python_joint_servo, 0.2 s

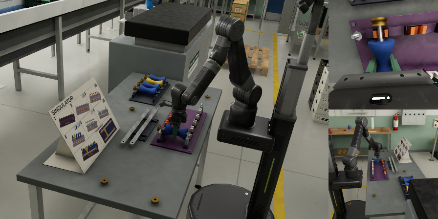R joints -54 40 100 0 40 54, 364 312 46, 0 0 -100, 0 -100 0, 34. Torso joints 484. Base. Camera 82 1790 916, 21 -87 -44, -96 -28 9
arm.servo_j([-0.947, 0.691, 1.748, 0.003, 0.703, 0.941])
arm.gripper.move(0.034)
torso.move(0.484)
base.move(0.000, 0.000, 0.000)

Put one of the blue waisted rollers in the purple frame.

arm.servo_j([-0.950, 0.698, 1.749, 0.002, 0.694, 0.943])
arm.gripper.move(0.024)
